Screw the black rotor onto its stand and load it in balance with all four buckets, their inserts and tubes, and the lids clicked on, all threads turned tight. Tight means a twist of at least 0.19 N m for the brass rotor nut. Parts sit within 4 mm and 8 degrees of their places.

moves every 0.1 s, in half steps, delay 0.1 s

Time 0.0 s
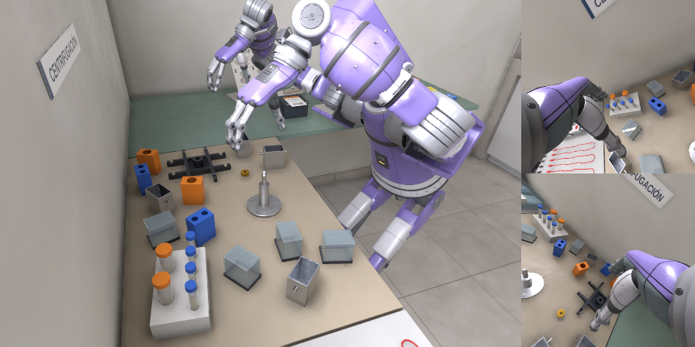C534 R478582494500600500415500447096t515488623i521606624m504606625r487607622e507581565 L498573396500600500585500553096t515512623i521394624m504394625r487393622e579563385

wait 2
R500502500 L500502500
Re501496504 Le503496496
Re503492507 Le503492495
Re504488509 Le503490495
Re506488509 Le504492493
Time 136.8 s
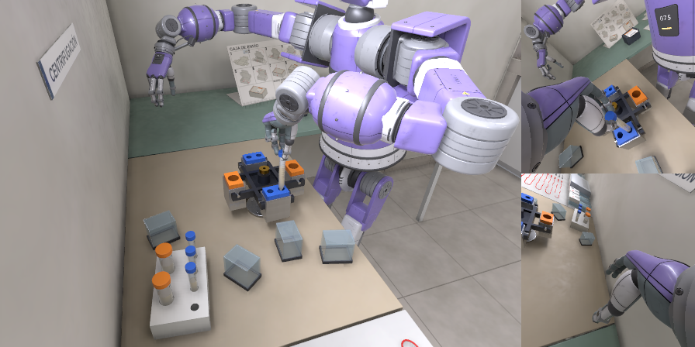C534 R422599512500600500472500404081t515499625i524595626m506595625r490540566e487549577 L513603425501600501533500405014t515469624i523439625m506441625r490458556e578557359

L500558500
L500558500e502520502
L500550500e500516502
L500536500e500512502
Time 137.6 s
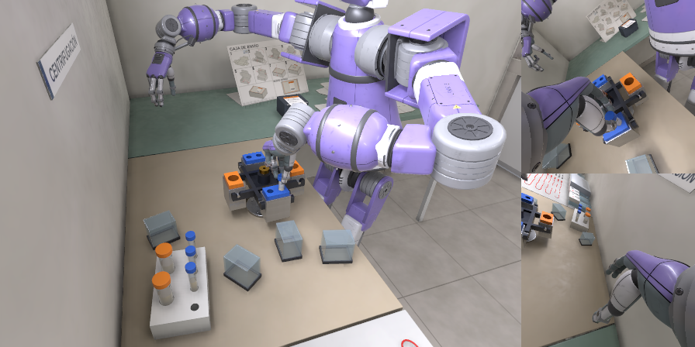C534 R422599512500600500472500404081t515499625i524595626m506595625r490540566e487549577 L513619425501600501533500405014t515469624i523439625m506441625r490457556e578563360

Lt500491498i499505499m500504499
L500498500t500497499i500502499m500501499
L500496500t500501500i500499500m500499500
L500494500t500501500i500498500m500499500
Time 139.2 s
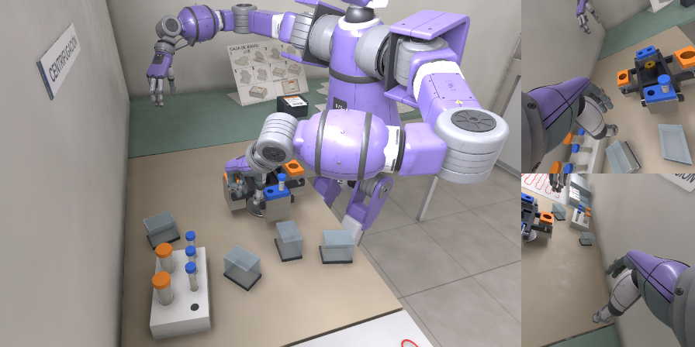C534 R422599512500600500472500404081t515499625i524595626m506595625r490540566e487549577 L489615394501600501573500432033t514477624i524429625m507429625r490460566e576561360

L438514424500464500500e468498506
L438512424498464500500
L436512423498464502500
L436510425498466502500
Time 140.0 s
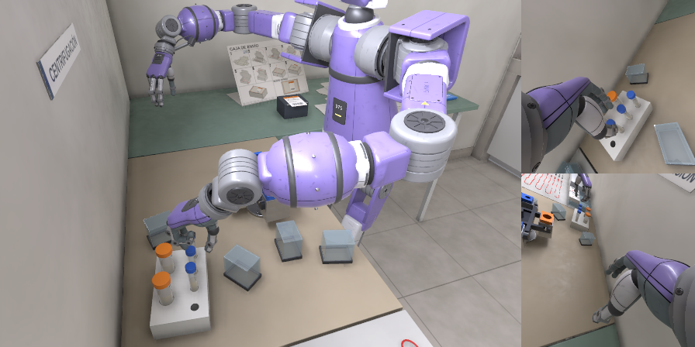C534 R421599512500600500472500404081t515499625i524595626m506595625r490540566e487550577 L465621364500600501597500474033t514477624i524429625m507429625r490460566e559563365

L490524490
L498516500500498500500
hold
L500502500
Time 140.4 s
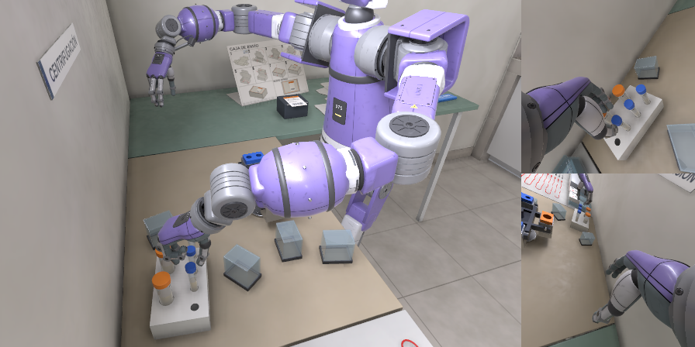C534 R422599512500600500472500404081t515499625i524595626m506595625r490540566e487550577 L463625362500600500597500478033t514477624i524429625m507429625r490460566e558565366

hold
hold
L500506502e498496502
L500512502
L500518500
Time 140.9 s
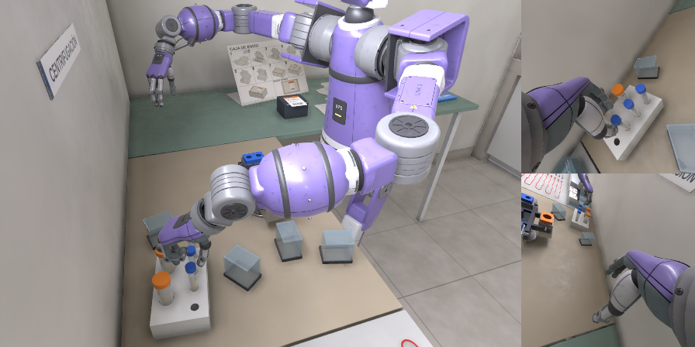C534 R422599512500600500472500404081t515499625i524595626m506595625r490540566e487549577 L463626362500600500597500478033t514477624i524429625m507429625r490460566e557565366

L502526500498502500500t501498500i500502500m500503500
L500524500t501496500i500505500m500505500
L500518500
L500508500t500497500i500505500m500505500
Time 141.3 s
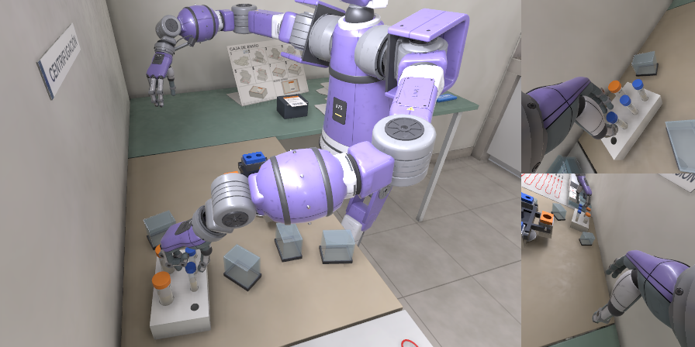C534 R422599512500600500472500404081t515499625i524595626m506595625r490540566e487549577 L463630362500600500597500477027t515475624i524432625m507433625r490460566e557567367

Lt500497500i500505500m500505500
Li500505500m500505500
Lt500497500i500505500m500505500
Lt500497500i500505500m500505500
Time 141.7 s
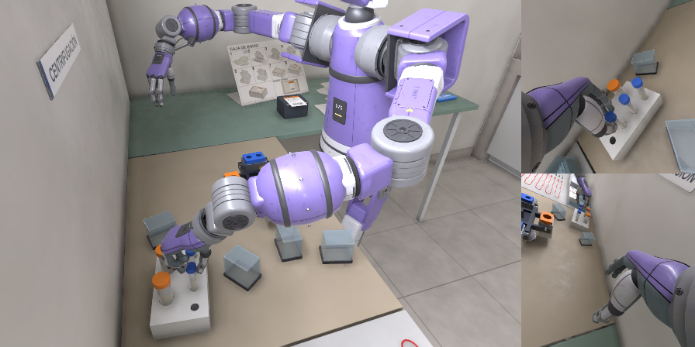C534 R422599512500600500472500404081t515499625i524595626m506595625r490540566e487549577 L463631362500600499597500477018t515472624i524438625m507438625r490460566e557567367

Lt500501500i500501500m500505500
L500498500t500496499i499502499m500501499
L500492500t501490497i499504498m499503498r500500498
L500478500t501488497r500500497
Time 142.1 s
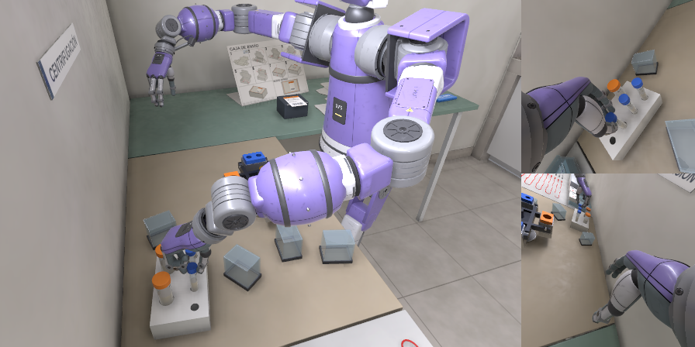C534 R422599512500600500472500404081t515499625i524595626m506595625r490540566e487549577 L463631362500600499597500477017t515473624i523440625m507441625r490460566e557567367

L500456500t501490498
L500426500i499505498m500504498r500500497
L505410507502502500500t500491498i499506498r500500497e513452486
L516412522502506500500
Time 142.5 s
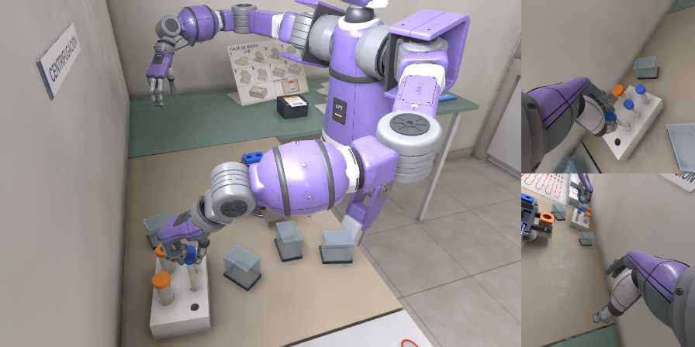C534 R422599512500600500472500404081t515499625i524595626m506595625r490540566e487549577 L463619362499600499597500477015t516471624i524440625m506441625r490460562e559560365

L530428541500510498500t500490498r500499497
L546446563500514498500t500489497
L557460579500518500500t501488497i499507498m500505498r500499497
L562466586500520500500t501487496m500506498
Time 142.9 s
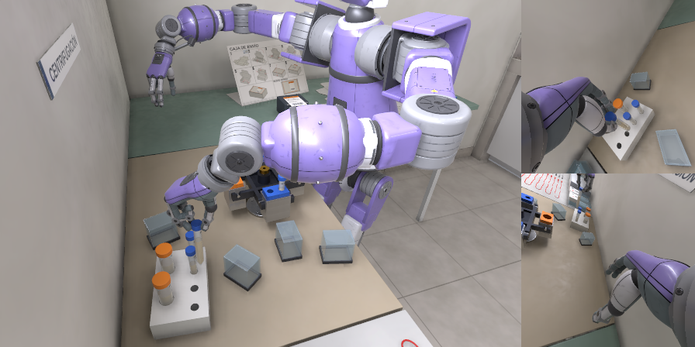C534 R422599512500600500472500404081t515499625i524595626m506595625r490540566e487549577 L470605372500600500595500469015t515470624i524440625m506441625r490459559e568554361

L563468591502520498500t501486496i499508498r500499498e544480487
L563470591502520498500e539480490
L563470591502522498500r500499499e534484493
L563468589500522498500
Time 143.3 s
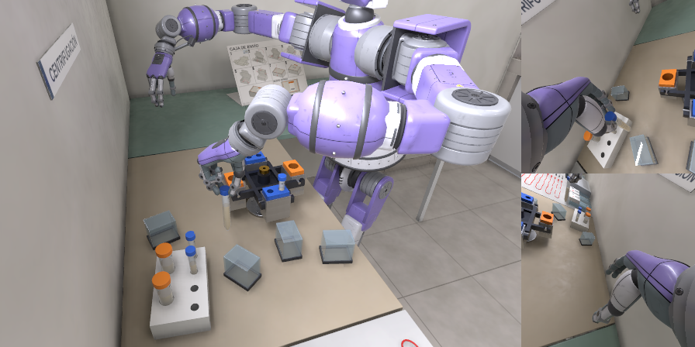C534 R422599512500600500472500404081t515499625i524595626m506595625r490540566e487549577 L484598391500600499590500456014t515470624i524440625m506441625r490458557e577550359

L563470589502520498500
L563470589502520498500
L562472586502520500500
L559482582500520498500e504486499
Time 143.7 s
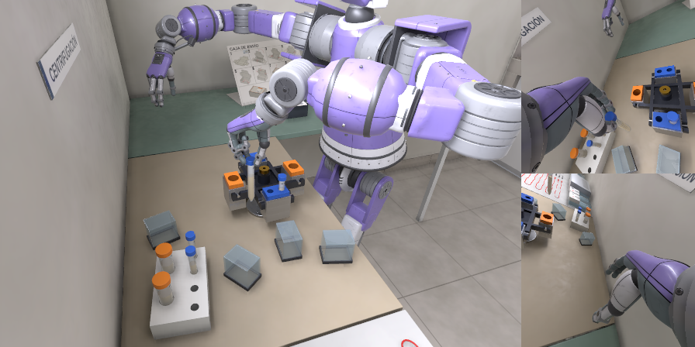C534 R422599512500600500472500404081t515499625i524595626m506595625r490540566e487549577 L497592410500600500582500443014t515470624i524440625m506441625r490457556e581548358

L546498565500516498500e500490500
L528520543502510498500
L514534521502506498500
L505532507
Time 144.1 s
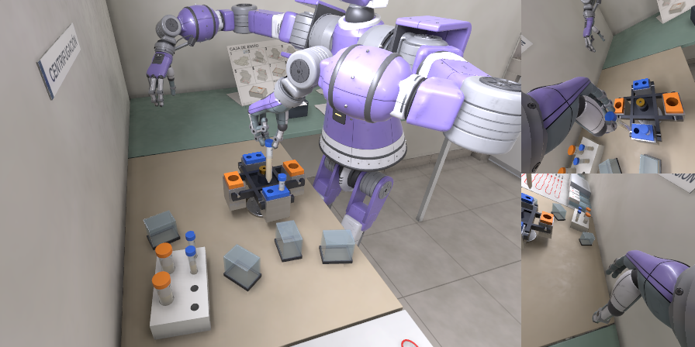C534 R422599512500600500472500404081t515499625i524595626m506595625r490540566e487549577 L505593422500600500576500435014t515470624i524440625m506441625r490457556e580548358

L502518502
L500508500
hold
hold
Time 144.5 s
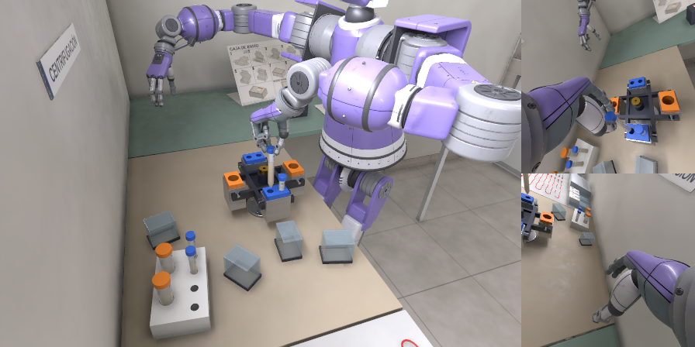C534 R422599512500600500472500404081t515499625i524595626m506595625r490540566e487549577 L506596422500600500576500434014t515470624i524440625m506441625r490457556e580550358

L500504500
L500508498
L500516498
L500526500
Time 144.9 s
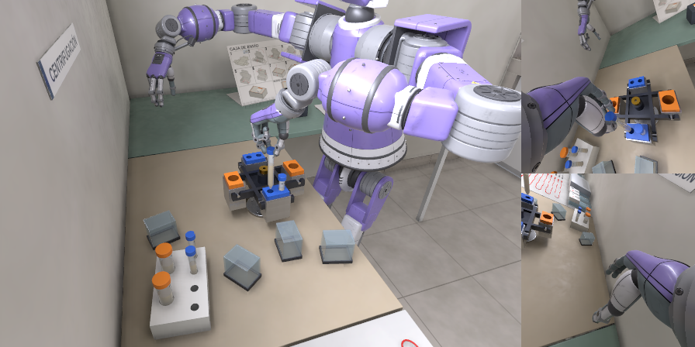C534 R422599512500600500472500404081t515499625i524595626m506595625r490540566e487549577 L506598422500600500576500434014t515470624i524440625m506441625r490457556e581550358

L500536500
L500544500500500502500
L500552500
L500556500
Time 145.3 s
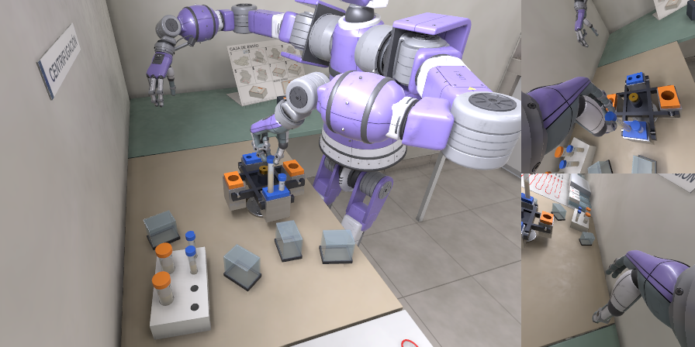C534 R422599512500600500472500404081t515499625i524595626m506595625r490540566e487549577 L506606422500600500576500434014t515470624i524440625m506441625r490457556e581555359

L500556500
L500550500t502487496i498508497e496518501
L500536500
L500520500
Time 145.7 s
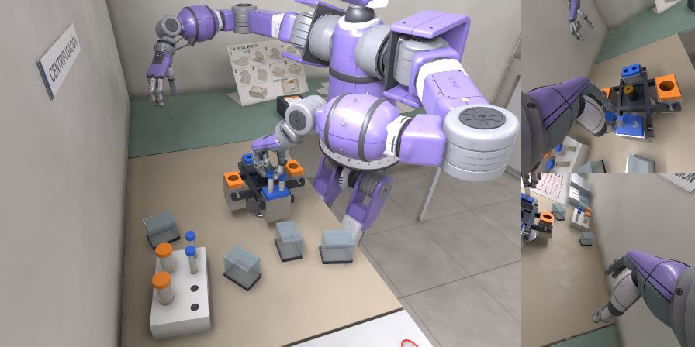C534 R422599512500600500472500404081t515499625i524595626m506595625r490540566e487550577 L506617422500600500576500434014t515470624i524441625m506441625r490457556e580559359

L500508500
hold
hold
hold
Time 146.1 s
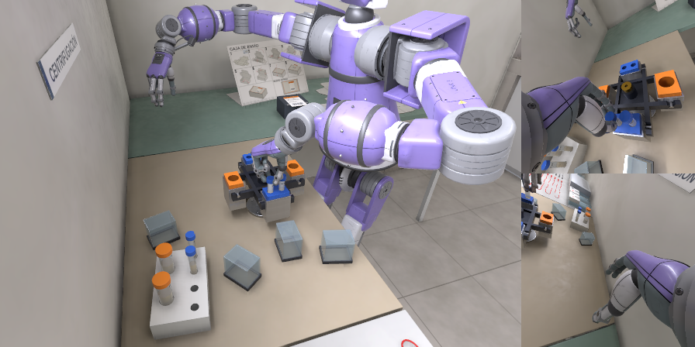C534 R422599512500600500472500404081t515499625i524595626m506595625r490540566e487550577 L506619422500600500576500434014t515470624i524441625m506441625r490457556e580560359

L500498500t501493499i499504499m500503499
Lt499500500i500501500m500501500
L500496500t500501500i500499500m500499500
L500494500t500501500i500498500m500498500
L496488497500498500500t500501500i500497500m500497500
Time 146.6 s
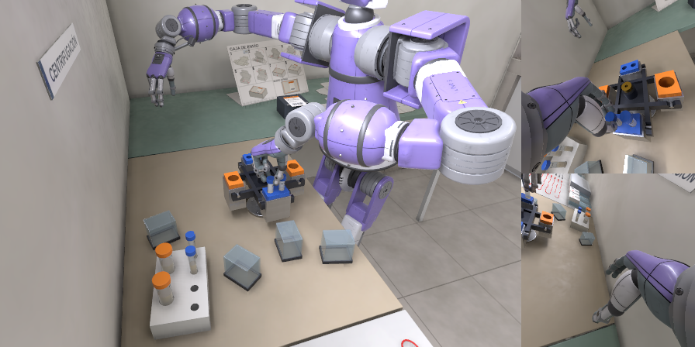C534 R422599512500600500472500404081t515499625i524595626m506595625r490540566e487550577 L506618422500600500576500434017t515472624i524439626m507440626r490457556e580560359

L492480490500496500500t500502500i500497500m500497500
L475478472500488500500t500507500i500491500m500490500r500501504
L456482454500480500500t500505500r500501505
L441496439500472500500t500502500r500501505
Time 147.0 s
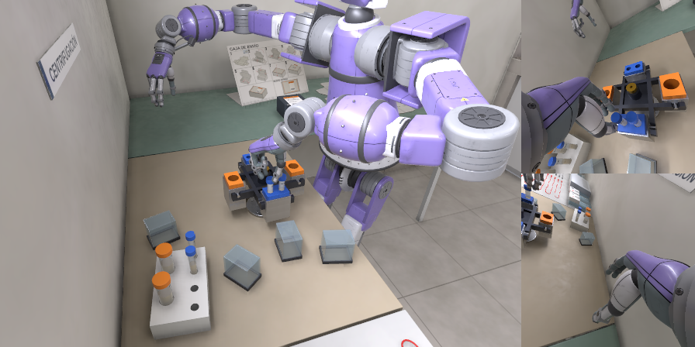C534 R422599512500600500472500404081t515499625i524595626m506595625r490540566e487550577 L502614418500600500579500439028t515476624i524433626m507433626r490458558e580558359

L432506426500468500500r500501505
L428512422500466500500r500501505e476498505
L427512419500464500500
L427510419498464502500
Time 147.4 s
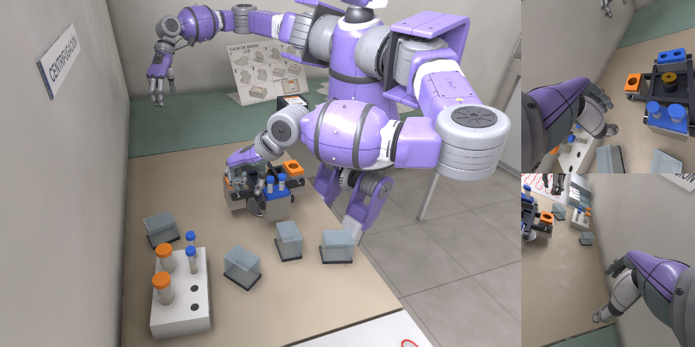C534 R422599512500600500472500404081t515499625i524595626m506595625r490540566e487549577 L488615403500600500591500459033t515477624i524429626m507429626r490460565e575558360

L428514422498464502500
L427512421498464502500
L428512424500466500500e452504513
L432514426500468502500e452502515
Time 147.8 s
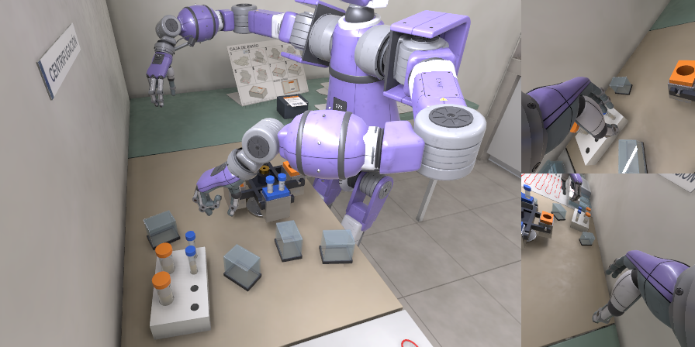C534 R422599512500600500472500404081t515499625i524595626m506595625r490540566e487549577 L473618386500600500599500484033t515477624i524429626m507429626r490460566e566560362

L438516434498472502500
L457520452498478502500
L477526475498488502500
L490524490
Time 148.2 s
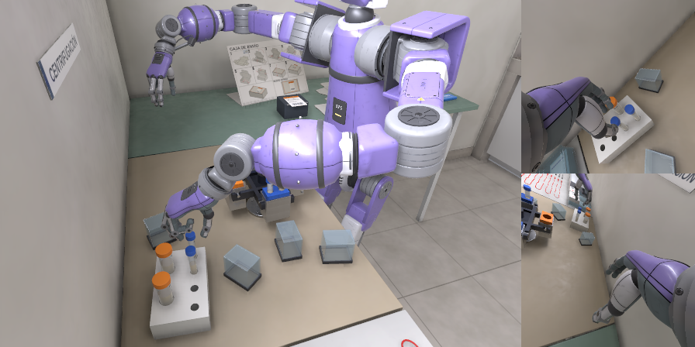C534 R421599512500600500472500404081t515499625i524595626m506595625r490540566e487550577 L462622374500600500600500502033t515477624i524429626m507429626r490460566e559562365

L496516497
L500510500500500500500
hold
hold
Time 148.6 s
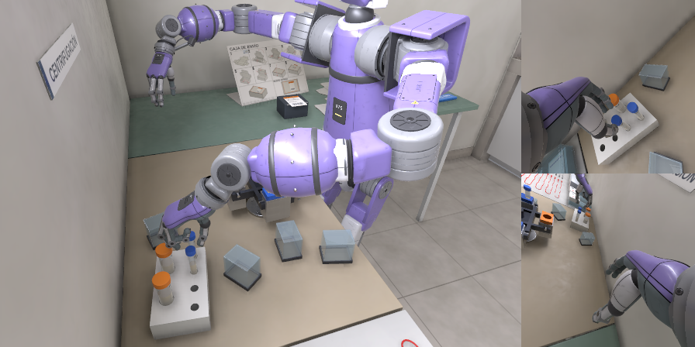C534 R422599512500600500472500404081t515499625i524595626m506595625r490540566e487549577 L461625373500600500600500503033t515477624i524429626m507429626r490460566e558563366

hold
L502504500
L502510500
L502520502
L500524502t500497500i500504500m500503500
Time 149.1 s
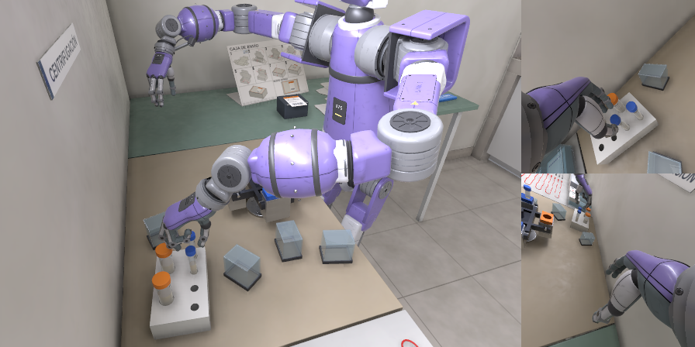C534 R422599512500600500472500404081t515499625i524595626m506595625r490540566e487549577 L461626373500600500600500503033t515477624i524429626m507429626r490460566e558564366

L500524500t500495500i500506500m500506500
L500518500i500506500
L500508500500498500500t500496500i500506500m500506500
Lt500496500i500506500m500506500
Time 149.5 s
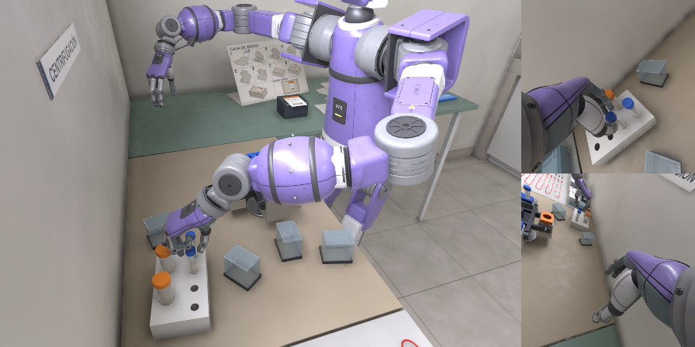C534 R422599512500600500472500404081t515499625i524595626m506595625r490540566e487549577 L461631373500600500600500503022t515472624i524435626m507434626r490460566e558566366

L500500500t500496500i500506500m500506500
Lt500496500i500506500m500506500
L500498500t500497499i499502499m500502499
L500486500t500491497i499504498m499503497r500500499
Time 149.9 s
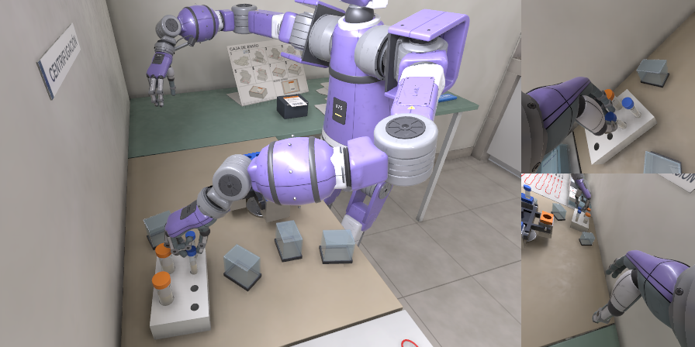C534 R422599512500600500472500404081t515499625i524595626m506595625r490540566e487549577 L461631373500600500600500504016t515471625i524440626m507440626r490460566e558566366

L500468500t501485495i498505497m499505496r500500497
L500436500t501484495i499507498m499506497
L502412502500502500500t501486496m500507498r500500497e506454489
L504396509500504500500i499508498r500500497e508446489
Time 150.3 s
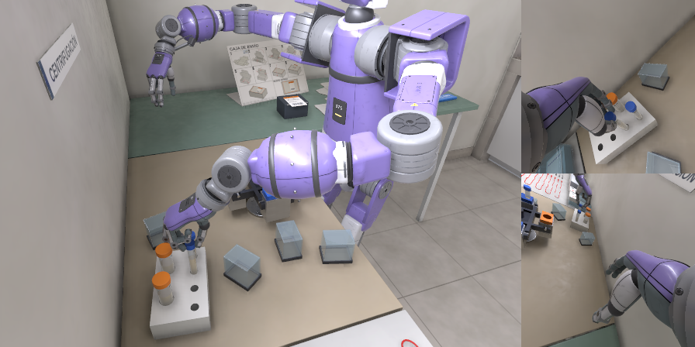C534 R422599512500600500472500404081t515499625i524595626m506595625r490540566e487550577 L461621373500600500600500504014t515469624i524440626m506439625r490460563e559560365

L507396518500508498500e508450493
L512404531500512498500r500500497e509458494
L519422547500518500500e509466494
L527450565500526500500r500499497
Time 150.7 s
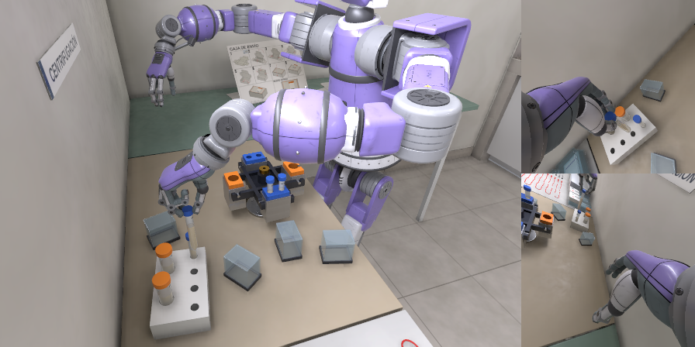C534 R422599512500600500472500404081t515499625i524595626m506595625r490540566e486550577 L463601378500600500600500497014t515469624i524440626m506439625r490459560e561551363

L534470583500532500500
L536490591500534498500
L537494598502538498500t502487496r500499498
L538498600502538500500e498498502
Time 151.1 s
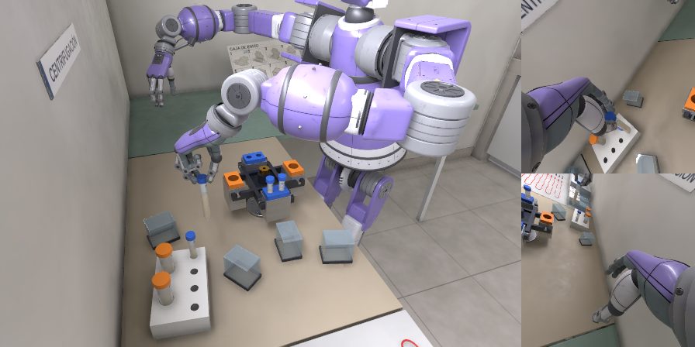C534 R422599512500600500472500404081t515499625i524595626m506595625r490540566e487550577 L470595396500600499597500474014t515469624i524440626m506439625r490458557e563550362

L541500598500538500500
L541498598500538500500
L539496598502538498500
L537496598502538498500
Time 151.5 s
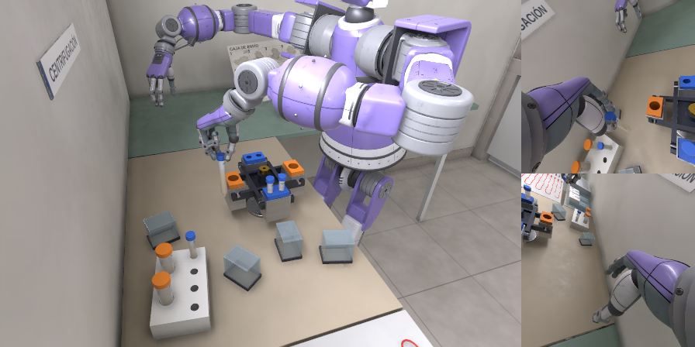C534 R422599512500600500472500404081t515499625i524595626m506595625r490540566e487549577 L479594417499600499585500448014t515469624i524440626m506440625r490458556e560550363

L539498598500538498500
L539498598500538500500e464496517
L541496598500538500500e459494520
L539496598502538500500e454496525
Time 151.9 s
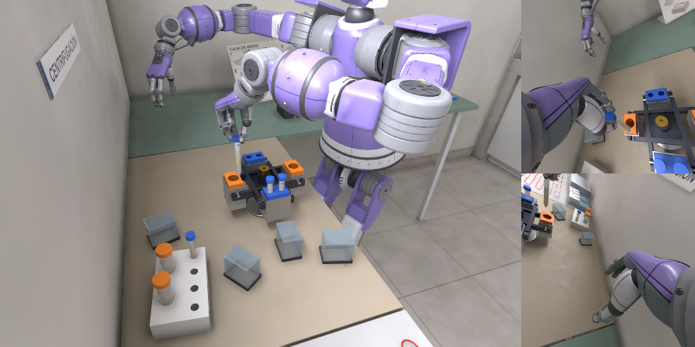C534 R422599512500600500472500404081t515499625i524595626m506595625r490540566e487549577 L487594438500600499568500427014t515469624i524440626m506440625r490458556e553549367

L539498598502538500500
L539498596500538498500
L538500592500536498500
L529506576500528500500
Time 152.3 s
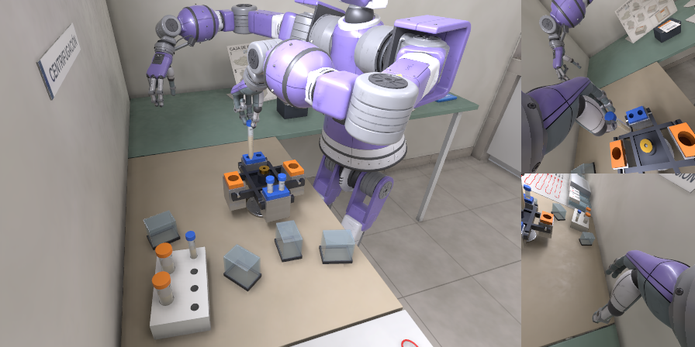C534 R422599512500600500472500404081t515499625i524595626m506595625r490540566e487550577 L495593458500600499545500411014t515469624i524440626m506440625r490458556e541550374

L522512554502520500500
L511514527502510500500
L504514509
hold
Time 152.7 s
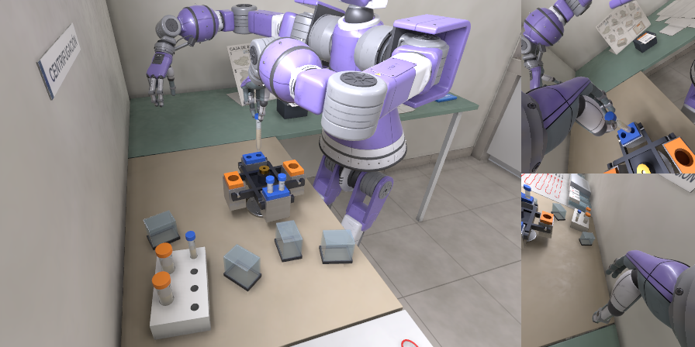C534 R422599512500600500472500404081t515499625i524595626m506595625r490540566e487550577 L499595468499600500534500406014t515469624i524440626m506440625r490458556e537552378

hold
hold
L498504500
L500510502502500498500
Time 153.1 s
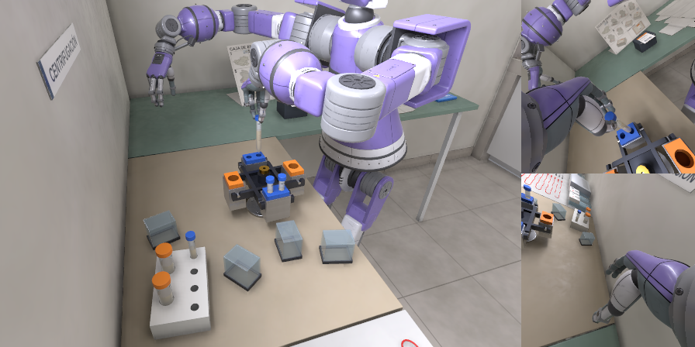C534 R422599512500600500472500404081t515499625i524595626m506595625r490540566e487550577 L499596468500600500534500406014t515469624i524440626m506440625r490458556e537552378

L500518502
L500526500
L500534500
L500542500e504518501
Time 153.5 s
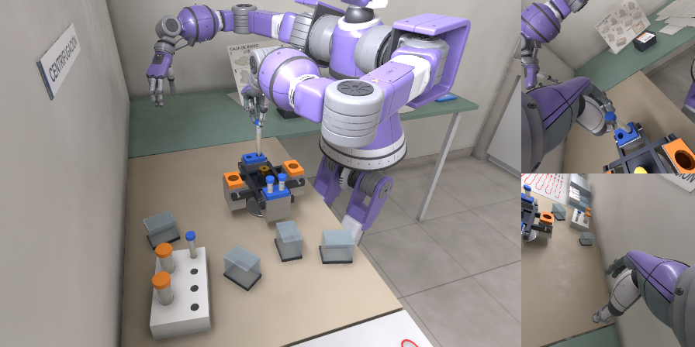C534 R422599512500600500472500404081t515499625i524595626m506595625r490540566e487550577 L499602468500600501534501406014t515469624i524440626m506440625r490458556e537556378

L500552500e504522501
L500558500
L500558500
L500550500
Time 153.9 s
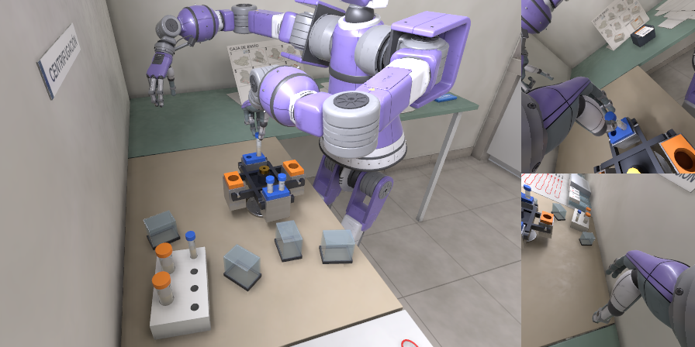C534 R422599512500600500472500404081t515499625i524595626m506595625r490540566e487549577 L498613468500600501534501406014t515469624i524440626m506440625r490458556e538562378

L500536500
L500522500
hold
hold
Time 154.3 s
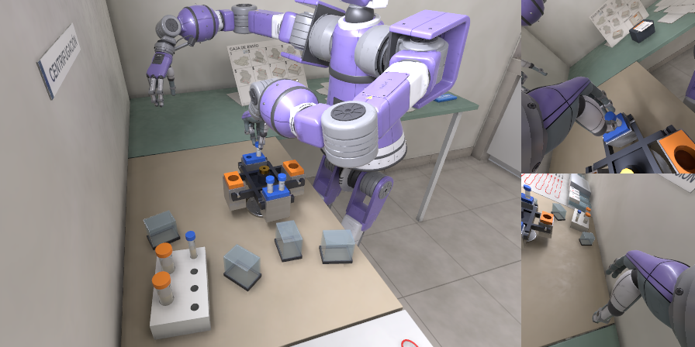C534 R422599512500600500472500404081t515499625i524595626m506595625r490540566e487549577 L498619468500600501534501406014t515469624i524440626m506440625r490458556e539565379

hold
Lt500493499i499504499m500503499
L500498500t500499500i500501500m500501500
Lt500501500i500499500m500499500
L500496500t500501500i500498500m500498500
L498484498t500502500i500497500m500497500
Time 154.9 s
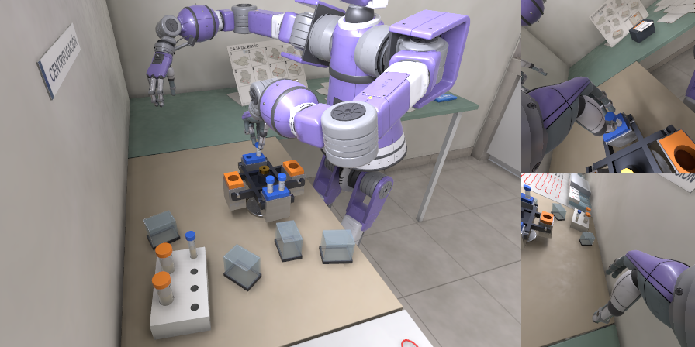C534 R422599512500600500472500404081t515499625i524595626m506595625r490540566e487549577 L498618468500600501534501406017t515471624i525439626m506439626r490458556e538565379

L496472491t500502500i500497500m500497500
L486466470500496500500t500507500i500491500m500492500r500501504
L475470446500492500500t500505500r500501505
L463486421500486500500r500501505
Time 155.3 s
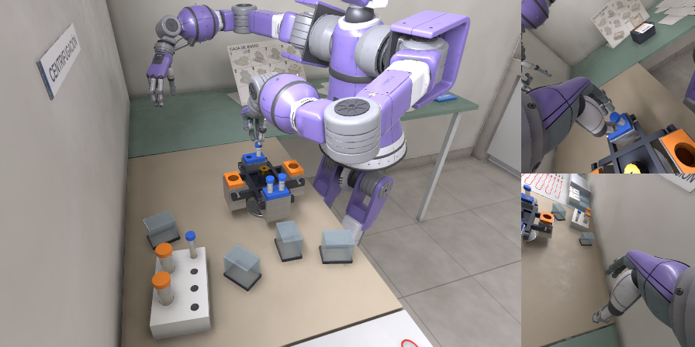C534 R422599512500600500472500404081t515499625i524595626m506595625r490540566e487549577 L496613464500600501536501407028t515475624i524433626m506433626r490458558e541561376

L456502407500484500500r500501506
L451512400500484500500r500501505e541498472
L450512398498484500500i499500499
L450512398498484500500r500500502
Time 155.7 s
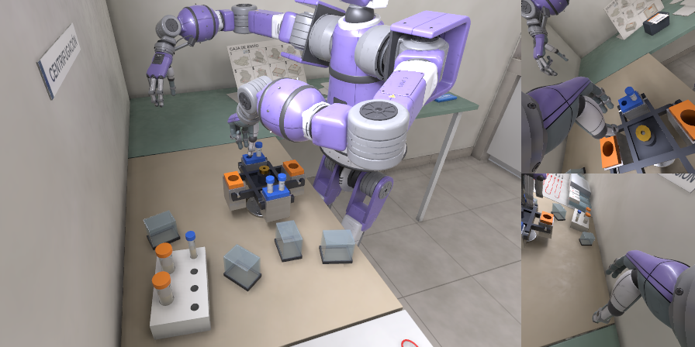C534 R422599512500600500472500404081t515499625i524595626m506595625r490540566e487549577 L487613444500600501546501411033t515477624i524429626m506429626r490460565e550561370

L451512400500484500500
L452512398500482500500
L452512398498482500500
L450512398498482500500e502500498
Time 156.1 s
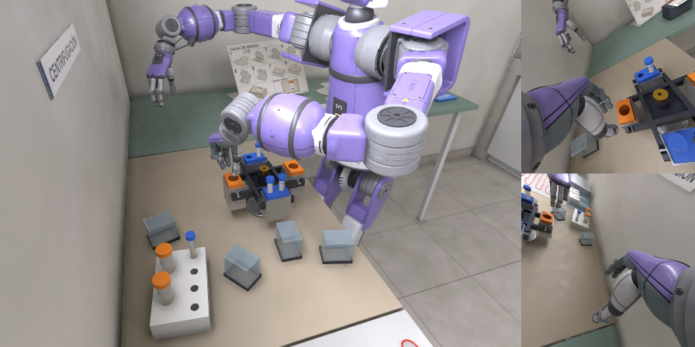C534 R422599512500600500472500404081t515499625i524595626m506595625r490540566e487549577 L477615423500600501556501417033t515477624i524429625m506429626r490460566e554563368

L450512398498484502500e496500501
L452512398498484502500e491502506
L451512400498484500500e483506511
L455514405498484500500e476506515
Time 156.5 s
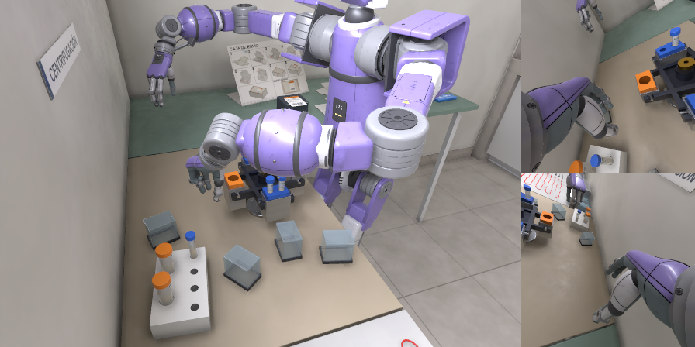C534 R422599512500600500472500404081t515499625i524595626m506595625r490540566e487549577 L467618401500600501566500425033t515477624i523429625m506429626r490460566e552563369

L459520414498486500500e472508519
L470520439498490502500
L481528463500492500500
L491524484
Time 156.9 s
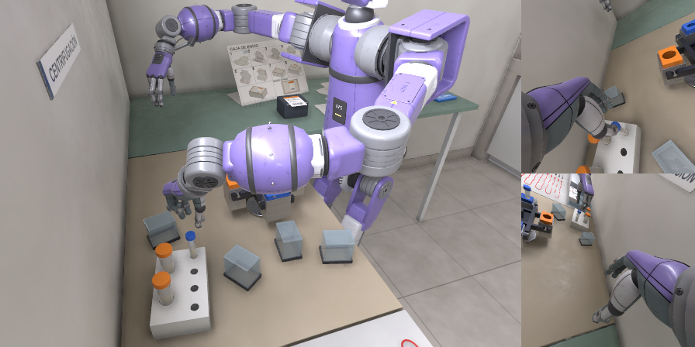C534 R421599512500600500472500404081t515499625i524595626m506595625r490540566e487549577 L460622385501600500572500431033t515477624i523429625m506429626r490460566e547566373

L497516495
L500508500498500502500
hold
hold
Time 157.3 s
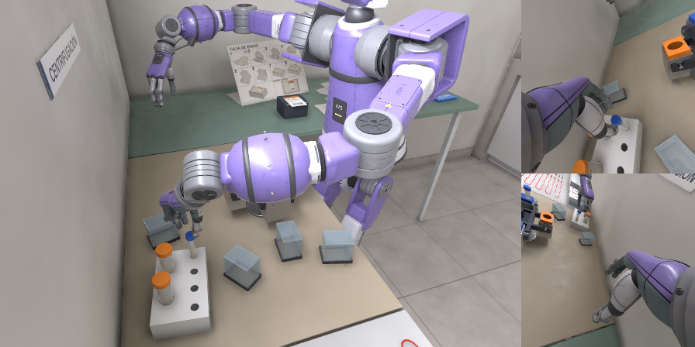C534 R422599512500600500472500404081t515499625i524595626m506595625r490540566e487549577 L459625384500600500573500432033t515477624i523429625m506429626r490460566e546567373

hold
L500506500
L500512500
L502520502
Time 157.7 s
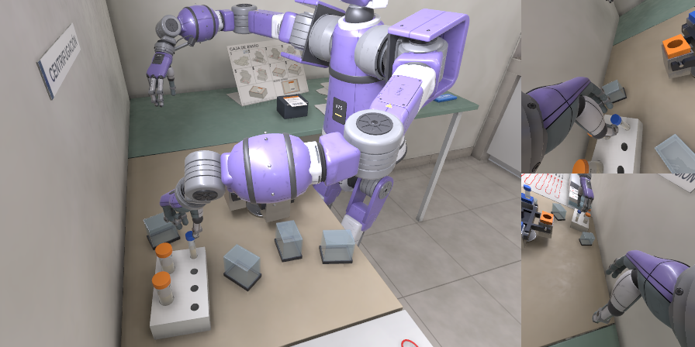C534 R422599512500600500472500404081t515499625i524595626m506595625r490540566e487549577 L459626384500600500573500432033t515477624i523429625m506429626r490460566e546567373

L502524502t500497500i500501500m500504499
L500522500t500495500i500504500m500506499
L500518500t500495500
L500510500t500495500i500504500m500505500
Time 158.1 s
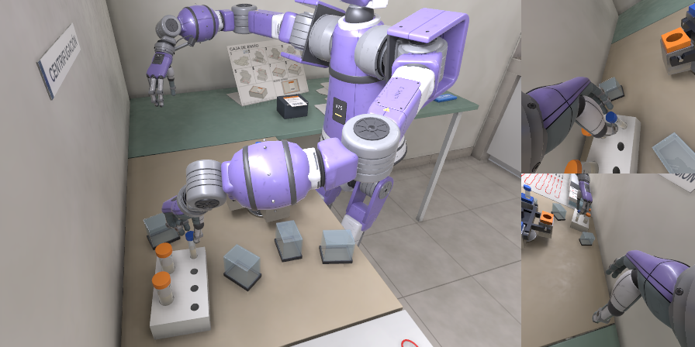C534 R422599512500600500472500404081t515499625i524595626m506595625r490540566e487549577 L459630384500600500573500432025t515473624i523432625m506434625r490460566e546570374

Lt500496500i500504500m500504500
Lt500496500i500504500m500504500
Lt500496500i500504500m500505500
Lt499500500i500504500m500499500
